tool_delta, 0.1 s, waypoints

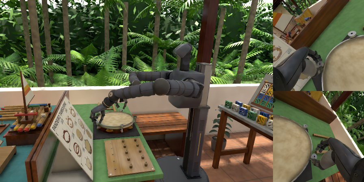R -102 494 1340, -5 100 1, -94 -5 32, 32, tips 18 23 124, 25 70 125, 5 71 125, -10 42 58, -22 41 53. L -237 513 1102, -5 100 1, 99 5 -10, 16, tips 15 -30 124, 24 -61 126, 6 -61 125, -10 -40 64, -21 -39 58. Base. Camera 581, 1 26 97, 100 -4 0

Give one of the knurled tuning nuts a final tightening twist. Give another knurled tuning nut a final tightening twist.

R484518477501501477506t497497500i500503500m500503500r500498506l501498504 L500500500500500500485t503471489i497516494m499512494r500500497l501499497 B500500500
